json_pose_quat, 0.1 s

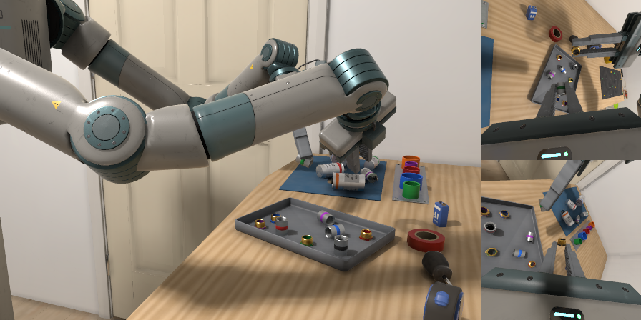R 809 12 144, 10 76 -64, 67 43 61, 21. L 706 75 130, 30 -61 -74, -1 -78 63, 22. Camera 750 -861 376, -18 95 -27, 98 19 0
{"right": {"position": [0.809, 0.012, 0.144], "rotation": [0.109, -0.346, -0.837, -0.409], "gripper": 0.021}, "left": {"position": [0.706, 0.075, 0.130], "rotation": [0.332, 0.931, 0.045, 0.143], "gripper": 0.022}}

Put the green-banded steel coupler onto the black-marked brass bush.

{"right": {"position": [0.809, 0.011, 0.144], "gripper": 0.000}, "left": {"position": [0.722, 0.077, 0.145], "rotation": [0.399, 0.909, 0.078, 0.088], "gripper": 0.000}}
